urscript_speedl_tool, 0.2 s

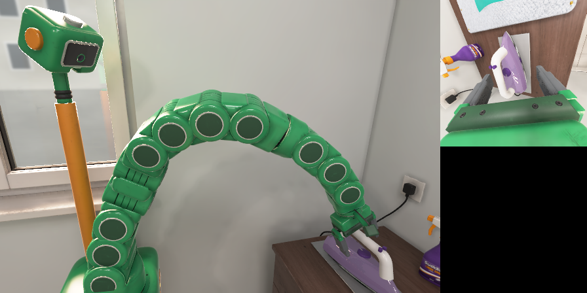R 403 465 575, 43 89 12, -86 45 -25, 92. Camera 674, 0 29 96, 100 0 0

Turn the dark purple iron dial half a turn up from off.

speedl(in_tool([0.033, 0.061, -0.024, 0.13, -0.02, -0.04]), a=5)
rq_move(4)
